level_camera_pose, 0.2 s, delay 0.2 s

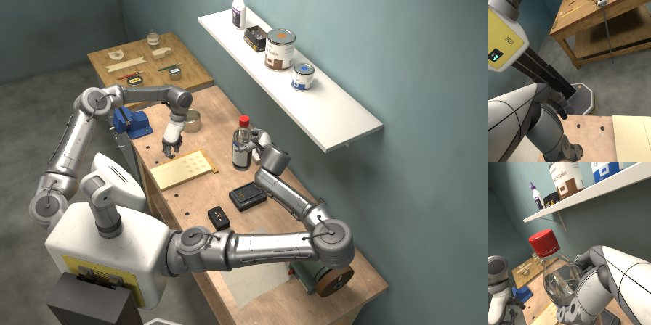R 31 1067 1061, -72 57 39, 48 0 88, 59, tips 13 15 134, 25 89 136, 7 91 135, -11 90 131. L -246 1254 1204, 12 97 20, 41 -23 88, 55, tips 13 -15 134, 25 -86 135, 7 -86 135, -11 -44 71. Camera 1566, 3 74 67, 100 -3 0
R508767515428557539548500588059t500500500i500500500m500500500r500500500 L439814551512597520541477588055t500500500i500500500m500500500r500500500

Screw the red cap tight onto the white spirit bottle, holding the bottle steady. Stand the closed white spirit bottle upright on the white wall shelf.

R514743508436558551563500578045t496531493i498485498m500490499r500495500 L438813552517595528512470595054t500499500i499500500
